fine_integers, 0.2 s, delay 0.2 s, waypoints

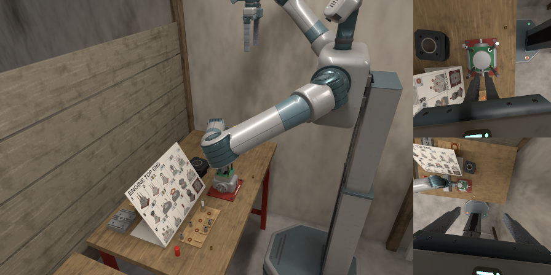R 438 -61 705, 0 0 -100, 0 -100 0, 128. L 501 219 161, -1 -9 -100, -99 -10 1, 15. Base. Camera 63 1199 977, 39 -77 -50, -90 -42 -6
43811,-6098,70488,-31416,3,35,12800,50059,21906,16132,22748,-20563,912,1539,0,0,0

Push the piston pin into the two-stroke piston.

43807,-6040,70488,-31414,3,15,12800,50363,21815,15972,23419,-17653,2309,39,-7,81,3
